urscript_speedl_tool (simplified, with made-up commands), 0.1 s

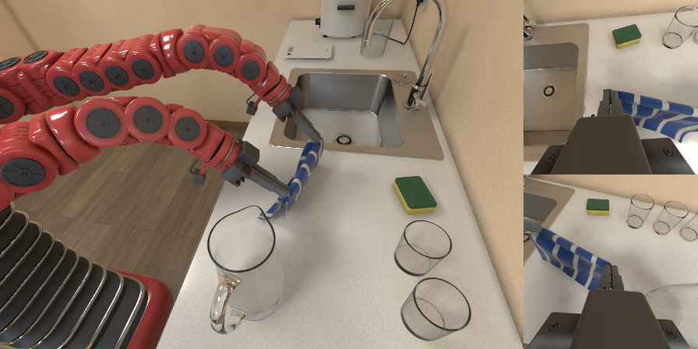R 10 431 361, 69 72 -3, -4 0 -100, 1. L 101 432 532, 61 79 -11, -18 0 -98, 2. Camera 1418, -6 72 69, 100 8 0

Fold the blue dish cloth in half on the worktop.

right: speedl(in_tool([0.032, 0.001, -0.032, 0.00, 0.00, 0.00]), a=5)
right: rq_move(255)
left: speedl(in_tool([0.032, 0.003, -0.036, 0.00, 0.00, 0.00]), a=5)
left: rq_move(255)
